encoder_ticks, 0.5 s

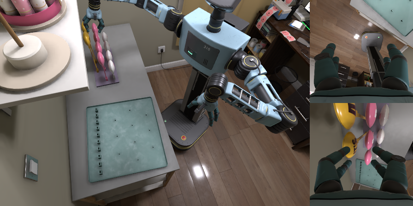R joints 111 99 -88 94 -98 99 20, 384 -597 396, 23 -13 -96, -85 45 -26, 49, tips 19 -33 131, 19 32 131, -19 33 131, -19 -33 131. L joints 82 65 -59 131 -77 110 -22, 344 221 380, 0 0 -100, 0 -100 0, 112, tips 19 66 131, 19 -66 131, -19 -66 131, -19 66 131. Torso joints 789. Base. Camera 817 348 1157, -38 -35 -86, -72 70 3
3314,3179,1045,3116,934,3171,2279,49,19,-33,131,19,32,131,-19,33,131,-19,-33,131,2975,2788,1379,3541,1176,3298,1793,112,19,66,131,19,-66,131,-19,-66,131,-19,66,131,789,0,0,2048

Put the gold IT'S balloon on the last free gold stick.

3318,3356,1109,3352,978,3245,2332,49,19,-33,131,19,33,131,-19,33,131,-19,-33,131,2975,2786,1378,3539,1173,3298,1792,112,19,66,131,19,-66,131,-19,-66,131,-19,66,131,789,0,0,2048
